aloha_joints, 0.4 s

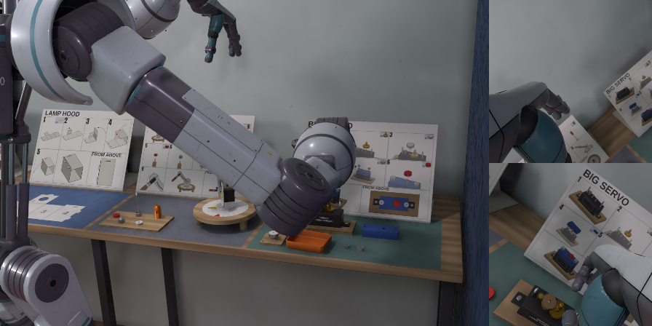R joints 28 49 -21 94 49 -57 5, 684 -417 104, 0 0 -100, 98 22 0, 20, tips 24 30 133, 25 86 135, 9 54 92. L joints 85 15 -58 109 43 -113 69, 636 -94 513, 0 0 -100, -100 0 0, 119, tips 21 14 152, 30 -130 154, 6 -130 154. Torso joints 553. Base. Camera -727 -1016 704, 80 51 -31, 52 -85 -5
[1.490, 0.263, -1.011, 1.910, 0.757, -1.980, 1.207, 1.00, 0.021, 0.014, 0.152, 0.030, -0.130, 0.154, 0.006, -0.130, 0.154, 0.484, 0.858, -0.363, 1.649, 0.848, -0.998, 0.087, 0.17, 0.024, 0.030, 0.133, 0.025, 0.086, 0.135, 0.009, 0.054, 0.092, 0.553, 0.000, 0.000, 0.000]

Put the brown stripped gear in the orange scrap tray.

[1.490, 0.263, -1.011, 1.911, 0.756, -1.980, 1.208, 1.00, 0.021, 0.014, 0.152, 0.030, -0.130, 0.154, 0.006, -0.130, 0.154, 0.483, 0.837, -0.376, 1.683, 0.808, -1.019, 0.131, 0.18, 0.024, 0.029, 0.133, 0.026, 0.087, 0.135, 0.009, 0.054, 0.093, 0.553, 0.000, 0.000, 0.000]
